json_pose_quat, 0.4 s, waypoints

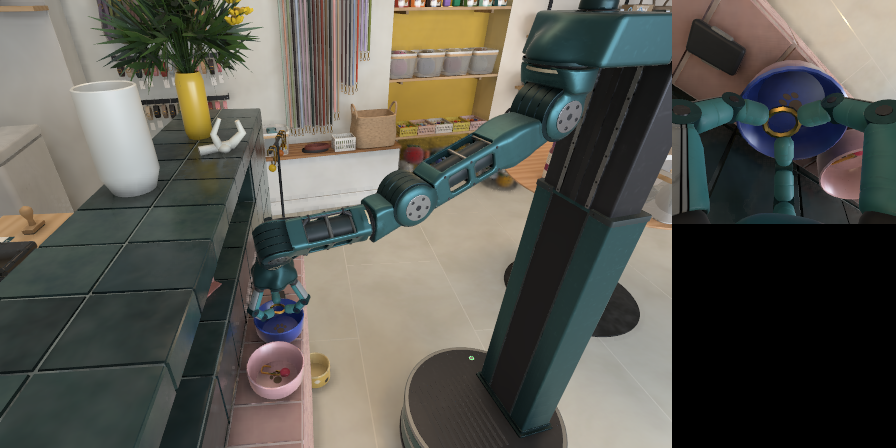R 653 9 49, -1 -1 -100, -5 100 -1, 29, tips 0 -24 136, 19 11 136, -19 11 135. Camera 686 635 642, -22 -83 -52, -97 26 0
{"arm": {"position": [0.653, 0.009, 0.049], "rotation": [0.006, 0.026, -1.000, 0.007], "gripper": 0.029, "thumb": [0.000, -0.024, 0.136], "index": [0.019, 0.011, 0.136], "middle": [-0.019, 0.011, 0.135]}}

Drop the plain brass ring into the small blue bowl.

{"arm": {"position": [0.656, 0.017, 0.044], "rotation": [0.003, 0.028, -1.000, -0.001], "gripper": 0.014, "thumb": [0.000, -0.020, 0.134], "index": [0.014, 0.008, 0.133], "middle": [-0.013, 0.008, 0.132]}}
